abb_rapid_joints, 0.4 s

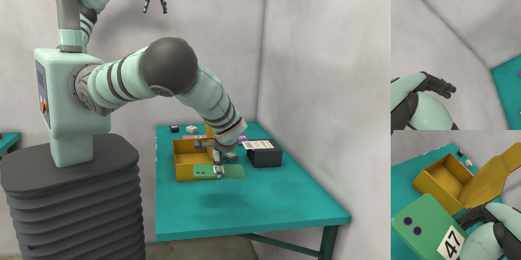R joints 26 111 -53 127 135 -28 -50, 322 -342 127, 0 0 -100, 54 84 0, 67, tips 13 3 104, 18 82 105, 4 82 105. L joints 124 82 -67 85 140 -124 77, 455 310 587, 0 0 -100, -100 0 0, 81, tips 13 10 103, 18 -89 104, 3 -89 105. Torso joints 286. Base. Camera -147 -935 541, 51 78 -36, 84 -55 0
T_ROB_R: MoveAbsJ [26.3,110.6,-52.9,127.2,134.8,-28.0,-49.8], vmax, fine, tool0;
T_ROB_R: g_MoveTo 66.6;
T_ROB_R: Set_thumb [12.6,2.9,104.4];
T_ROB_R: Set_index [17.9,81.8,105.4];
T_ROB_R: Set_middle [3.6,82.3,105.0];
T_ROB_L: MoveAbsJ [124.2,81.8,-67.0,84.8,140.3,-124.3,76.6], vmax, fine, tool0;
T_ROB_L: g_MoveTo 80.6;
T_ROB_L: Set_thumb [12.7,10.3,103.3];
T_ROB_L: Set_index [17.8,-89.0,104.3];
T_ROB_L: Set_middle [3.4,-89.5,105.3];
Set_torso [285.9];
Set_base [0.0,0.0,0.0];

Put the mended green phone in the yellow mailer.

T_ROB_R: MoveAbsJ [29.8,103.9,-50.8,123.8,128.1,-35.2,-40.2], vmax, fine, tool0;
T_ROB_R: g_MoveTo 51.7;
T_ROB_R: Set_thumb [13.7,25.9,102.4];
T_ROB_R: Set_index [17.2,67.7,106.6];
T_ROB_R: Set_middle [3.6,74.6,105.0];
T_ROB_L: MoveAbsJ [124.2,81.8,-67.0,84.8,140.3,-124.3,76.5], vmax, fine, tool0;
Set_base [-6.7,4.6,-2.7];
